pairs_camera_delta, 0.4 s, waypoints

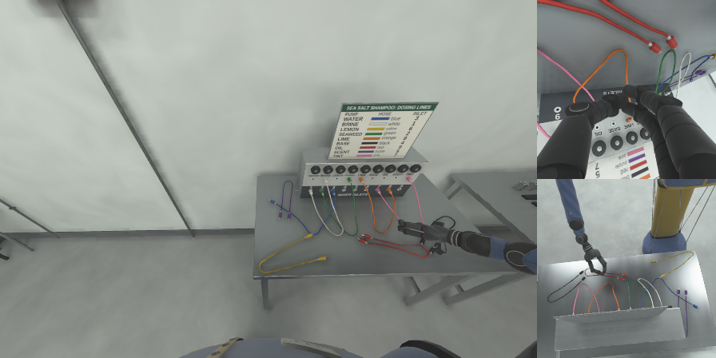R 644 220 862, -38 -3 93, -93 1 -38, 0, tips 0 -9 175, 15 3 176, -15 2 176. Base. Camera 1746, -1 -73 -68

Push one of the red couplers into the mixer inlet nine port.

position x=-32 y=+26 z=-11 rotation rx=-0.7 ry=-9.7 rz=-8.3 thumb thumb_x=+0 thumb_y=-3 thumb_z=+1 index index_x=+0 index_y=+2 index_z=+1 middle middle_x=+0 middle_y=+3 middle_z=+2 | base forward=+0 left=+0 turn_left=+0.0
